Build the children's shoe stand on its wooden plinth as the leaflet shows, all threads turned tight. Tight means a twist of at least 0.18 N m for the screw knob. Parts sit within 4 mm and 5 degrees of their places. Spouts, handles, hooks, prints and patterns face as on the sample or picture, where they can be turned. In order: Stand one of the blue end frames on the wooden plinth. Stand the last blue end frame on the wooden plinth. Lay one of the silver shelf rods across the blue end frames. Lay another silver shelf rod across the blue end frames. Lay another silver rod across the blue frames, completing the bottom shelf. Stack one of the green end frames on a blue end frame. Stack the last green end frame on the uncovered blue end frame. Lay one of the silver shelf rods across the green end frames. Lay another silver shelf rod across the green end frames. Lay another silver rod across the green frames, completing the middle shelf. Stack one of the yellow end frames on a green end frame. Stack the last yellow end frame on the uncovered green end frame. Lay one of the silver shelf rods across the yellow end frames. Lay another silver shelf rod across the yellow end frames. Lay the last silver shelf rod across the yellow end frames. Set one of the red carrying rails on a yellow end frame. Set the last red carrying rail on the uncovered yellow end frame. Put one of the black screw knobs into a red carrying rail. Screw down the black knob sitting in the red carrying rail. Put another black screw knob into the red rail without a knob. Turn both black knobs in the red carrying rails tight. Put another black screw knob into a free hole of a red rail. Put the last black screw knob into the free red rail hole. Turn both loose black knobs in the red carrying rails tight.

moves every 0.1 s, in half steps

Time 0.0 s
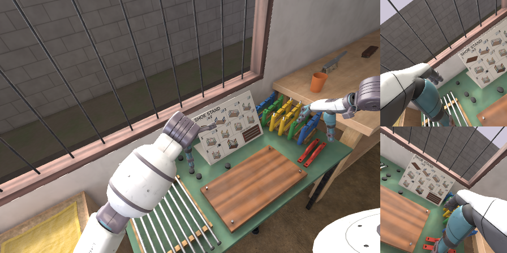C542 R613655399501600501456500590119t521486652i530630654m506630655e725604318 L475649378501600500544500410119t522514652i530370654m506370654e416638272

hold
hold
Li501500500m501500500
Li503500500m502500500
Li503500500m503500500
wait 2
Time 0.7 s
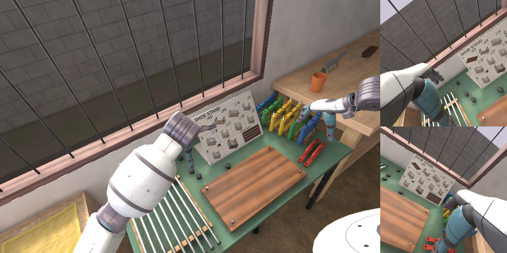C542 R613655399501600501456500590119t521486652i530630654m506630655e725604318 L475649378501600500544500410119t522514652i533371654m509370654e416638272

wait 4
Ri501500500m501500500
Ri503500500m502500500
Rm503500500
Ri502501500
hold
Ri501500500
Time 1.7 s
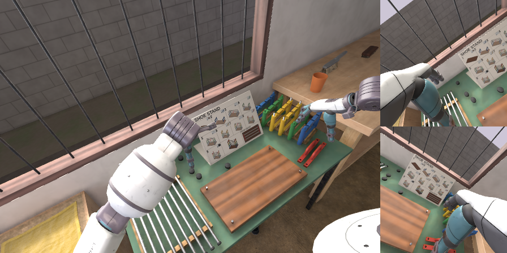C542 R613655399501600501456500590119t521486652i534630654m509630655e725604318 L475649378501600500544500410119t522514652i533371654m509370654e416638272

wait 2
R500498500 L500496500
R500490500e503496501 L500490500e503506507
R502480499e503490503 L500480500e507508510
R502470499e503482503 L502470499e509502511
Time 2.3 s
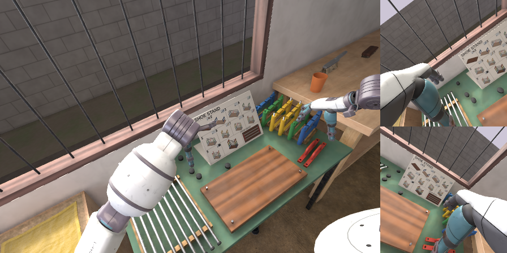C542 R613653399501600501456500590119t521486652i534630654m509630655e725603319 L474647378501600500545500410119t522514652i533371654m509370654e417639274

R500464500e503474503 L501462497e509490509
R500456500e501466502 L499456498e510482508
R500448500e502462499 L500448500501500502500e511478510
R500450500e502462499 L500450500e511476510
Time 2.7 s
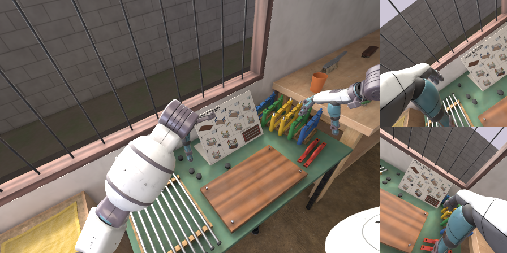C542 R613644398501600501456500590119t521486652i534630654m509630655e726597319 L475637378500600501545500410119t522514652i533371654m509370654e419635276

R500456500e502464499 L500456500e510474507
R500460500e502464499 L500460500e508474503
R500458500e502464499 L501460502i501500500e508472503
R500460500e502464499 L501460502e508470503
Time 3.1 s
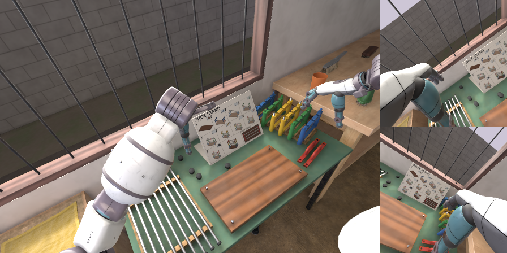C542 R613635398501600501455500590119t521486652i534630654m509630655e726589319 L475628378500600501545501410119t522514652i533371654m509370654e421630277

R500462500501500502500e501464497 L500462500e507472501
R500460500e501462497 L500458500e507470501
R500458500e501458497 L500456500e507468501
R500454500e499456498 L500456500e507466501
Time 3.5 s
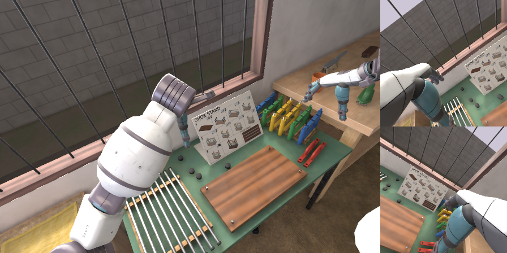C542 R613626398500600501455499589119t521486652i534630654m509630655e726580319 L475619378500600501544501410119t522514652i534371654m509370654e422623278

R500456500e499458498 L500456500e506466499
R500458500e499458498 L500458500e506466499
R500460500502500499500e501458497 L502458499e506468499
R502460499e501458497 L502458499502500499500e505466498
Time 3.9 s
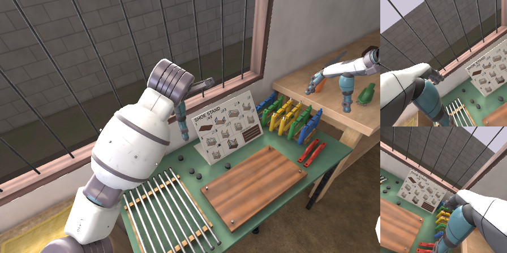C542 R613617398500600501455499589119t521486652i534630654m509630655e726571318 L475610378500600501545501410119t522514652i534371654m509370654e424616278

R502460499e501456497 L502460499e505466498
R500456500e501452497 L499456498e508464498
R500452500e500448496 L500454500e508460498
R500456500e500450496 L500454500501500502500e509460496
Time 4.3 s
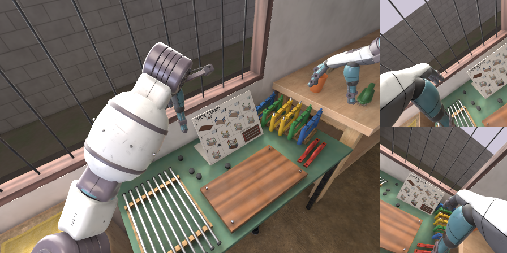C542 R613607398500600502455498589119t521486652i534630654m509630655e726561318 L475600378501600502545501410119t522514652i534371654m509370654e425608277

R502456499e500448496 L500456500e510460498
R502456499e499446494 L500454500e511460495
R502454499e500444491 L502454499e511458495
R499460498e499446494 L502460499e512462492
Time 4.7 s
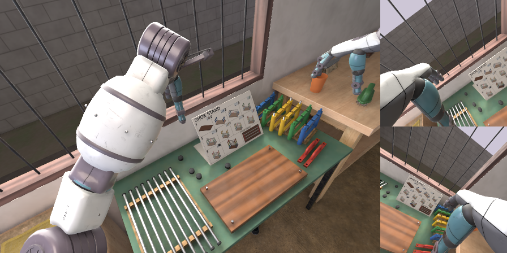C542 R613598398500600502455499589119t521486652i534630654m509630655e725550317 L475591378500600502544501410119t522514652i534371654m509370654e427600277

R500460500e499442494 L500460500e513462490
R500460500e498436492 L498458501e515460489
R500460500e496432491 L500460500e517462488
R500468500e494434492 L500470500e518468485
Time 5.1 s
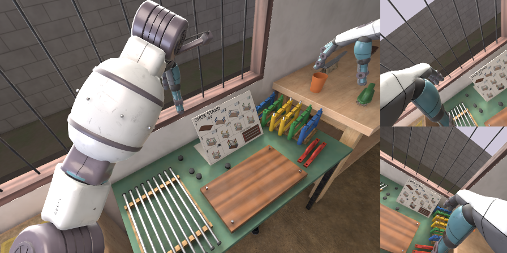C542 R613590398500600502455499589119t521486652i534630654m509630655e725536315 L475582378500600502544501410119t522514652i534371654m509370654e430591275

R501478502e494438492 L498480501499500498500e518474483
R499490503498502501500e494458496 L499492503e516490491
R499500503e495480502 L498504505e512508501
R499508503e498500505 L498514505498500501500e507516506
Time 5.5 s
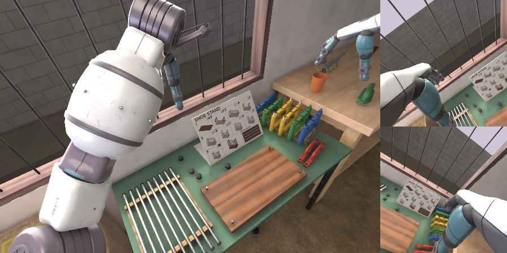C542 R613588398501600500456500590119t521486652i534630654m509630655e723527315 L475581378501600501544500410119t522514652i534371654m509370654e434589273

Re502504499 Le502504504
hold
hold
hold
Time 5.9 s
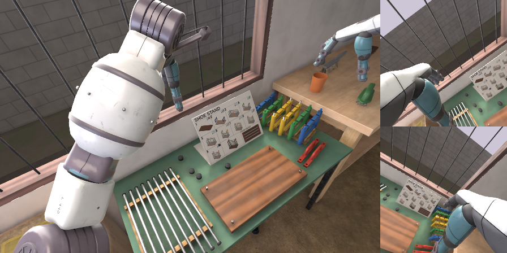C542 R613588399500600501456500590119t521486652i534630654m509630655e723527315 L475582378500600500544500410119t522514652i534371654m509370654e434590273

B500498500
B501494501
B503489503
B504483504
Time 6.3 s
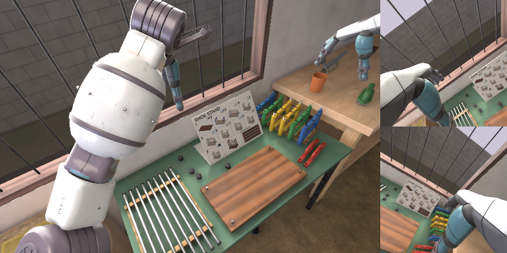C542 R613587400500600501456499590119t521486652i534630654m509630655e725527316 L475581379501600501545500411119t522514652i534371654m509370654e435590274

B505477505
B506472506
B507469507
B508466507
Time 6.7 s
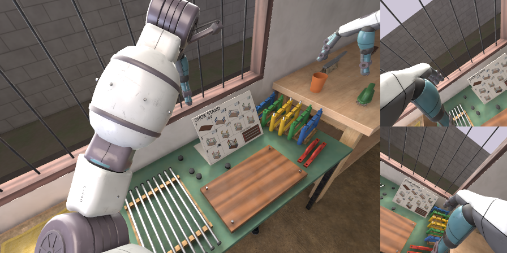C542 R620587407500600501454499589119t521486652i534630654m509630655e732527326 L482581384500600501546500411119t522514652i534371654m509370654e443590278

B508464508
B509463509
B509463509
B508463508
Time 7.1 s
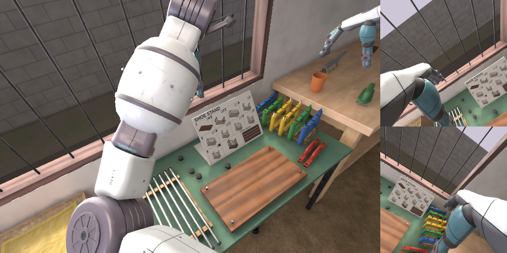C542 R627588418500600501452499588119t521486652i534630654m509630655e742527339 L490581392500600500548500412119t522514652i534371654m509370654e454590285

B507465507
B507468507
B507472506
B506476505
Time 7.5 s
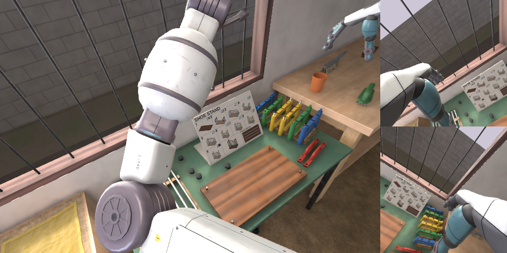C542 R635588428500600501450499587119t521486652i534630654m509630655e750527351 L498581399500600500550500413119t522514652i534371654m509370654e464590291

B504481504
B503487503
B502493502
hold
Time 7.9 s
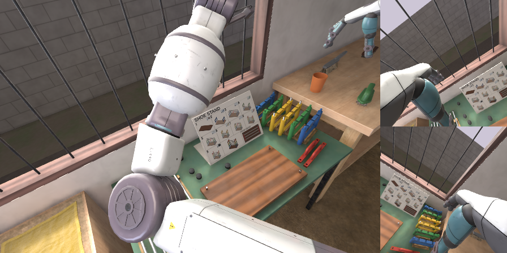C542 R638588433500600501449499586119t521486652i534630654m509630655e754527357 L502581402500600500551500414119t522514652i534371654m509370654e468590294

hold
hold
hold
hold
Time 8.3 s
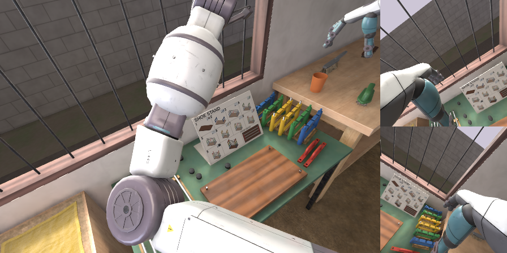C542 R637587432500600501449499586119t521486652i534630654m509630655e754527357 L501581402500600501551500414119t522514652i534371654m509370654e468590294

hold
hold
hold
hold
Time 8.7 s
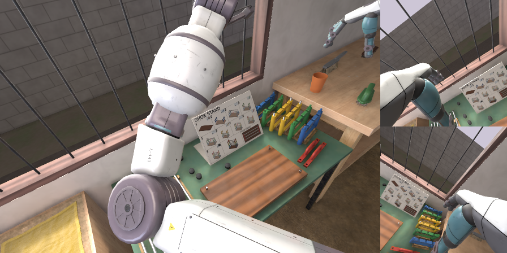C542 R637587433500600501449499586119t521486652i534630654m509630655e754527357 L501581402500600500551500414119t522514652i534371654m509370654e468590294

R502520504t500503501i500494501m500497500 L492518488t500497501i500506501m500503500e486496474
R505546511t500506501i500491501m500493500 L484538474500504500500t500494501i500509501m500507500e473496446
R507576516t500509501i500489500m500491500 L471560456500510500500t500491501i500511500m500510500e465518419
R507592521t500510500i500490500m500490500 L464572446500520500500t500490500i500510500m500510500e467540405
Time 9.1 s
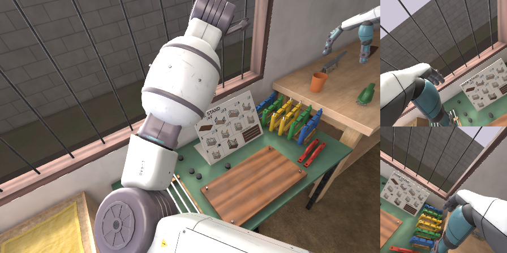C542 R638596435500600501449499586108t522493653i534620655m509624654e754531359 L498588397500600500548500412108t522507653i534381655m509377654e464590285

R508606523505498502500t500510500i500490500m500490500 L460580441499528498500t499490500i500510500m500510500e471548394
R509610524509496505500t500510500i500490500m500489500 L463580442499536498500t499490500i500510500m500510500e478550394
R513610523512492508500t500510500i500489500m500489500 L466576445499540498500t500490500i500510500m500511500e485552401
R514612522512492508500t500511500i500489500m500489500 L467574447499540498500t500489500i500511500m500511500e490546406
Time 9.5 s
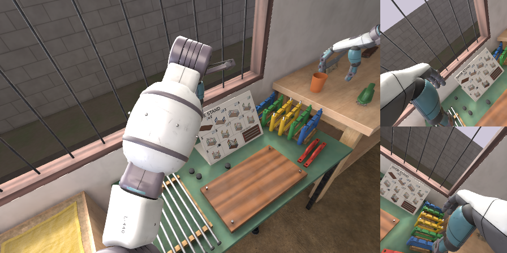C542 R640619440497600505447494584082t522506653i534606655m509610654e757545363 L490605385500600500526500403082t521494653i534394655m509390654e459601263

R514610522515490509500t500511500i500489500m500489500 L468568449499540498500t500489500i500511500m500511500
R513612523516490510500t500511500i500490500m500489500e526620495 L468570449499540498500t500489500i500511500m500511500
R510614522516492510500t500510500i500490500m500489500e520608491 L466572450499540498500t500490500i500510500m500511500
R512612521515492509500t500510500i500489500m500489500e513598490 L466572450500538500500t500490500i500511500m500511500
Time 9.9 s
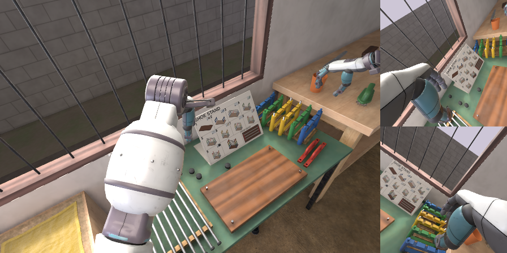C542 R643642445489598515442481579054t522519653i534593655m509596655e763568362 L483619374500600500497500400055t521481653i534408655m509405654e458606245

R512614521513490509500t500509500i500489500m500490500e511600486 L466572450499538498500t500491500i500511500m500510500
R513612523514490511500t500509500i500489500m500490500e509610481 L466570450499540498500t500491500i500511500m500510500
R513614523514492511500t500510500i500495500m500489500e503620477 L467572451499540498500t500490500i500505500m500511500
R513612523513492509500t500510500i500496500m500495500e501624469 L469570451500540500500t500490500i500505500m500505500
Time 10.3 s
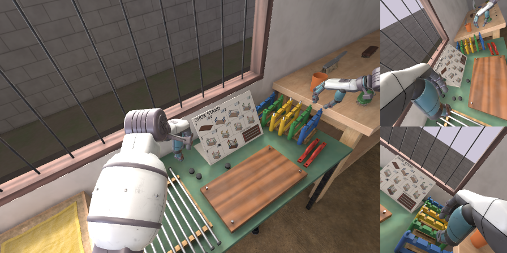C542 R645665450481595523438470573030t522531653i534580655m509582655e764590358 L476635364500600500468500405030t521470653i534420655m509418655e459608231

R509608520512494508500t500504500m500496500e490618474 L466570450500540500500t500496500m500505500
R507606516508496507500t500504500i500498500e487600477 L466572450497540499500t500496500i500502500
R503582512504498505500t500501499i500498499m500498499e485580482 L466572450497540499500t500499500i500501500m500501500
R502556508t500506499i500497499m500496499e487552491 L466570450500540500500t501494499i499503499m500502499
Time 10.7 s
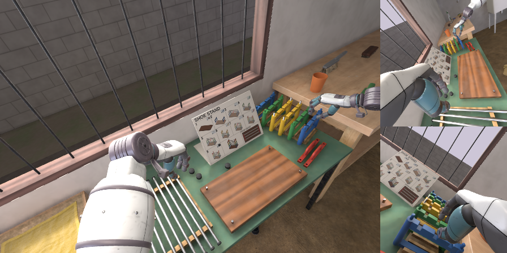C542 R647686454475593528437462568021t522537653i534577654m509578654e762611354 L469649353500600500443500418021t521464653i534423655m509422655e460610223

R502530504502500499500t499500500i500501500m501500500e493526494 L465574448500540500500t500498500i499500500m500501500
Rt500503500i500499500m500499500e496510500 L463578444498538501500i500499500
Rt500499501i500501501m500501501 L463580442498532501500m500499500
L463580442497524499500
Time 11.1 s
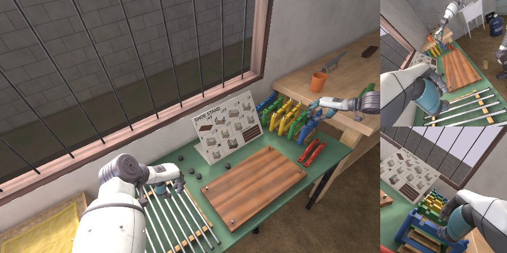C542 R647690455475593528437462568017t521539653i534577654m509577654e761614353 L462666341500600500423500436018t521462653i533423655m509423654e461612218

Rt500499500m500501500 L470562454498514501500
L481546467498506501500
L491522484
hold
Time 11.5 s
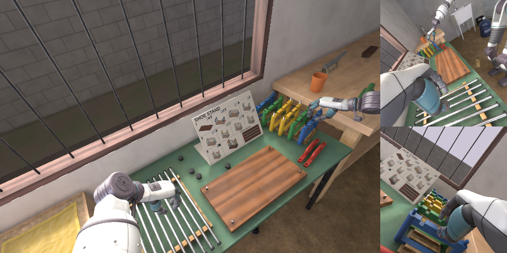C542 R647689455475593529437462568019t521538653i534577655m509578654e761614353 L457676334500600500419500441019t521462653i534423655m509422654e462613215

hold
L500500500
R500502500
R503508501
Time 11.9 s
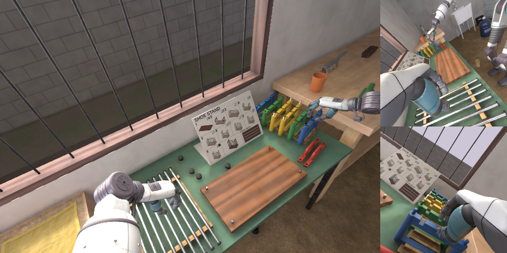C542 R647690455475593529437462568019t521538653i534577655m509578654e761614353 L457676334500600499419499441019t521462653i534423655m509422654e462613215

R503516503
R503524503
R501528502
R500532500
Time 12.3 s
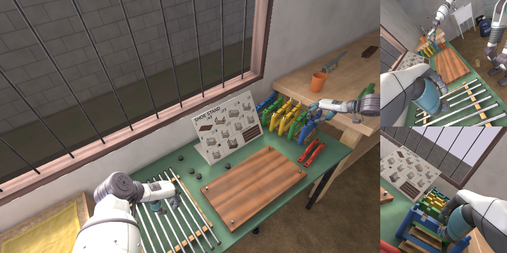C542 R647694455475593529437462568019t521538653i534577655m509578654e760617353 L457676334500600499419499441019t521462653i534423655m509422654e462613215

R500530500t500501500i500497500m500499500
R498518501t500505500i500494500m500495500
R496508502i500493499
Rt500501500i500497499m500500499
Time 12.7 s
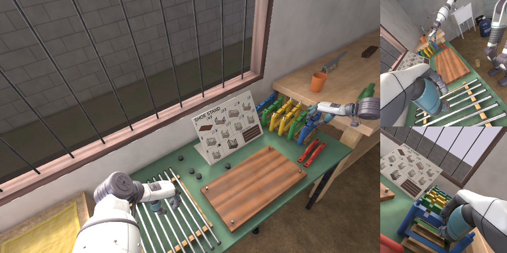C542 R647698455475592529437462568015t521539654i534574655m509575655e759620352 L457676334500600499419499441019t521462653i534423655m509422654e462613215

Rt501505499i499497499m500499499
Rt501510497i499495498m500497498
Rt501512496i499493497m500495498
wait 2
R500498500t501510497i498493498
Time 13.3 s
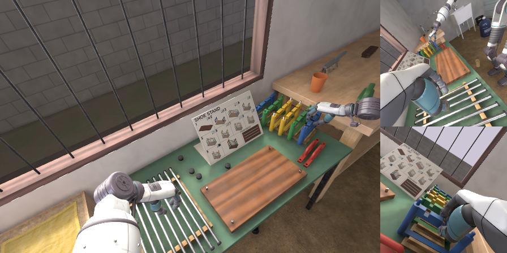C542 R647698455475593528437462568014t521541653i534575654m509576654e759621352 L457676334500600499419499441019t521462653i534423655m509422654e462613215

R500480500
R500454500
R498420501
R494400496500498500500
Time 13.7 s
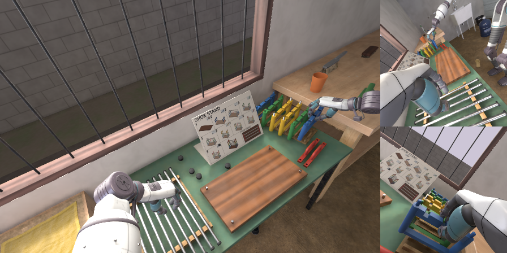C542 R647687455475592529437462568014t521540653i533574654m509575654e761614353 L457676334500600499419499441019t521462653i534423655m509422654e462613215

R481392487500494500500
R465394476500492500500
R447408465500488500500
R433420454498484501500
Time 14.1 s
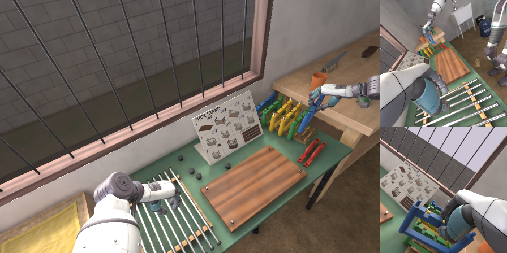C542 R638666449473593527433462564014t521540653i533574654m509575654e763598358 L457676334500600499419499441019t521462653i534423655m509422654e462613215

R422438445498478501500
R418452441500476500500
R413466439500474500500
R409474436498472501500
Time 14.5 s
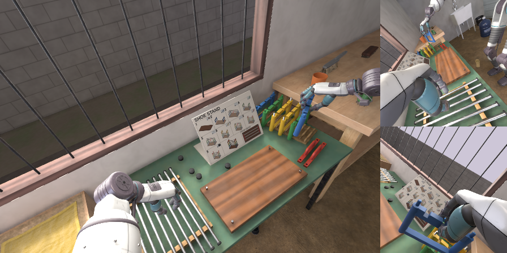C542 R621657437470593522423463551014t521540653i533574654m509575654e760600362 L457676334500600499419499441019t521462653i534423655m509422654e462613215

R406482435498470501500
R406488435498470501500
R405494436498472501500
R405498436501472502500
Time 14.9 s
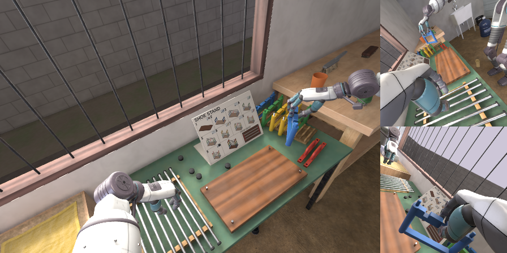C542 R601655423466593515414463535014t521540653i533574654m509575654e751613368 L457676334500600499419499441019t521462653i534423655m509422654e462613215

R406500435501472502500
R406500435498472501500t502511497i500495499
R406498435498472501500
R406498435498472501500
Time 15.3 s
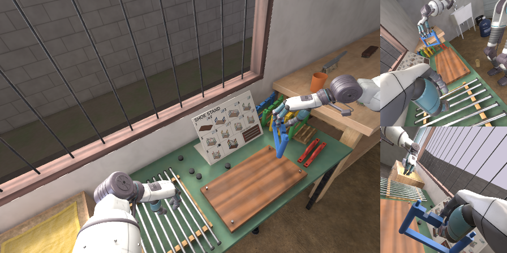C542 R582655409464593508409463517014t521540653i534574655m509575654e736627374 L457676334500600499419499441019t521462653i534423655m509422654e462613215

R406500435500472500500
R406500435500472500500
R405500436499472503500
R405498436499472503500
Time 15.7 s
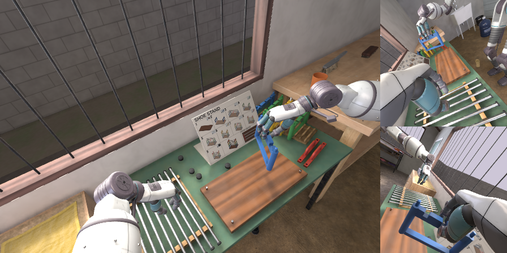C542 R562656395462593500407462498014t521540653i534574655m509575654e717638381 L457676334500600499419499441019t521462653i534423655m509422654e462613215

R406498435500474500500
R406498435500474500500
R406502435500472500500
R406506435498472501500
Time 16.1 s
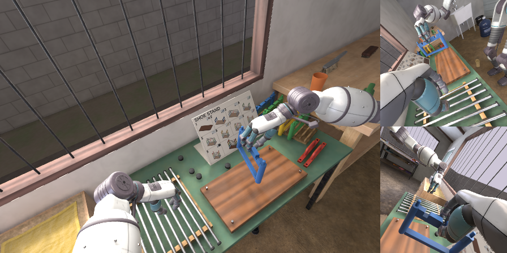C542 R542656382464593493409463480014t521540653i534574655m509575654e695644386 L457676334500600499419499441019t521462653i534423655m509422654e462613215

R406512435498472501500
R406518435500472500500
R407526437500474500500
R411534440501478502500 L500500500
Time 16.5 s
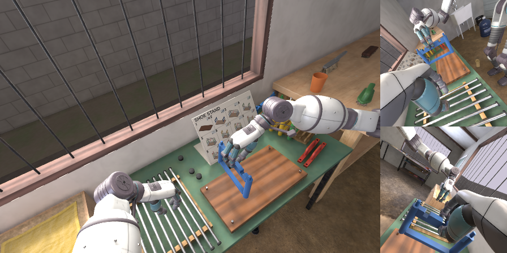C542 R523661368466593485415463463014t521540653i534574655m509575654e672649387 L457676334500600499419499441019t521462653i534423655m509422654e462613215

R417550443499482503500
R426564448500486500500
R443580458500490500500
R461586472501492502500
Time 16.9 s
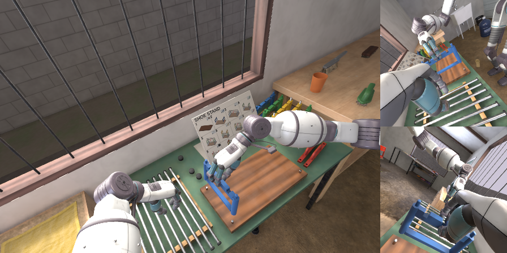C542 R508676358468593482419463455014t521540653i534574655m509575654e655655382 L457676334500600499419499441019t521462653i534423655m509422654e462613215

R480578485t503512497
R493556494
R502530499
hold
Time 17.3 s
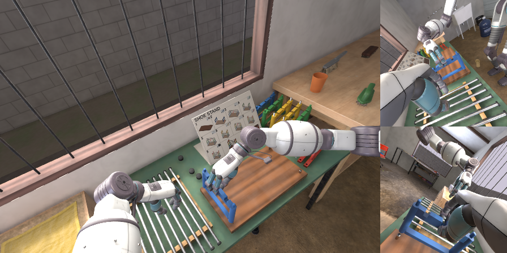C542 R507686357467593482420462454014t522540653i534574655m509575654e654659378 L457676334500600499419499441019t521462653i534423655m509422654e462613215

hold
hold
R498504501501500497500
R498506501502500495500
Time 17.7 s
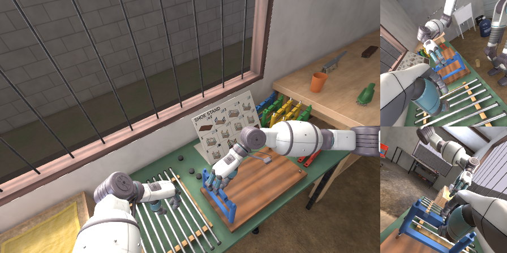C542 R507686357468593482419464454014t522540653i534574655m509575654e654659378 L457676334500600499419499441019t521462653i534423655m509422654e462613215

R497508499503500492500
R497508499503500492500
R497506499501500493500
R498506501502498495500
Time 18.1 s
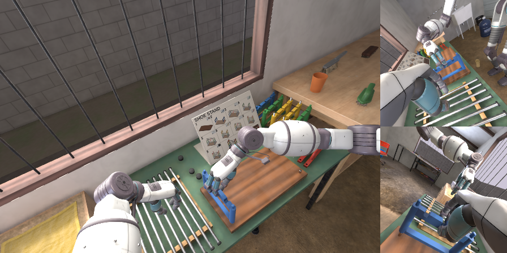C542 R506688357473595483418468453014t522540653i534574655m509575654e651658379 L457676334500600499419499441019t521462653i534423655m509422654e462613215

R498508501
R500512500501500497500
R502514499
R500512500
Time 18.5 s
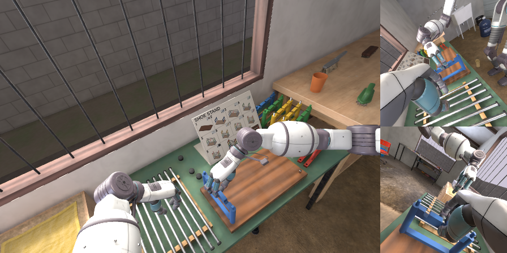C542 R506690357475595484417470453014t522540653i534574655m509575654e650658379 L457676334500600499419499441019t521462653i534423655m509422654e462613215

hold
hold
hold
R501506502
R501512502
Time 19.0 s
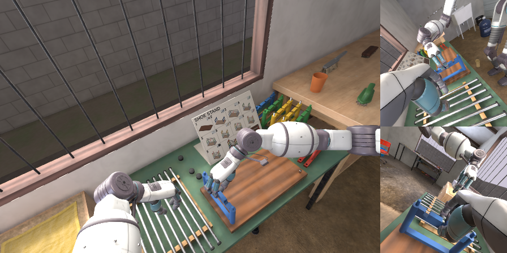C542 R506691357475595484417470453014t522540653i534574655m509575654e650658378 L457676334500600499419499441019t521462653i534423655m509422654e462613215

R500514500
R500514500
R500514500
R500514500i498494498m499497500
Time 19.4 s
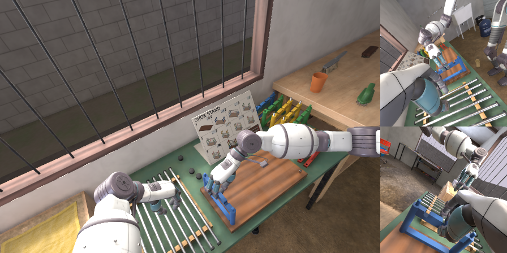C542 R506694357475595484417470453014t522540653i534574655m509575654e650659377 L457676334500600499419499441019t521462653i534423655m509422654e462613215

R500510500
hold
hold
hold
